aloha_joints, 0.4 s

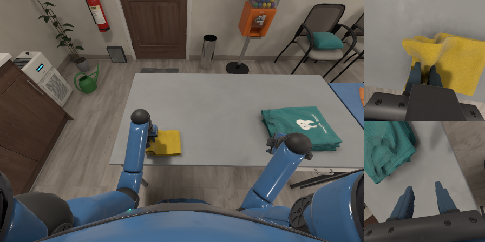R joints 36 -4 131 4 -102 -104, 399 -430 910, 37 -20 -91, -85 31 -42, 44. L joints -7 6 109 1 -112 8, 470 168 839, 6 -2 -100, 2 -100 2, 18. Torso joints 651. Base. Head 0 56. Camera 101 0 1565, 56 0 -83, 0 -100 0
[-0.113, 0.112, 1.904, 0.016, -1.957, 0.140, 0.19, 0.628, -0.061, 2.279, 0.062, -1.785, -1.815, 0.47, 0.651, 0.000, 0.000, 0.000, 0.000, 0.977]

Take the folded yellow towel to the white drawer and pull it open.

[-0.122, 0.109, 1.969, 0.025, -1.982, 0.154, 0.10, 0.628, -0.062, 2.279, 0.062, -1.784, -1.815, 0.47, 0.651, 0.000, 0.000, 0.000, -0.002, 0.978]
